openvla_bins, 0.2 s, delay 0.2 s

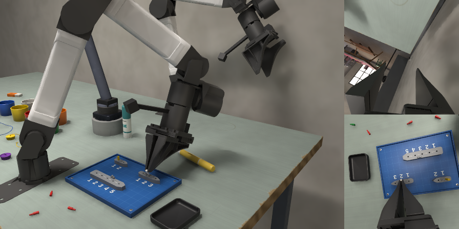R -48 112 672, -26 97 -3, -79 -19 58, 4. L 278 -132 975, 37 88 -31, 63 1 77, 75. Camera 361, 0 -95 -32

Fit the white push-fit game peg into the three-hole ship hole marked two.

128 129 128 128 128 129 10 128 128 128 128 128 128 255
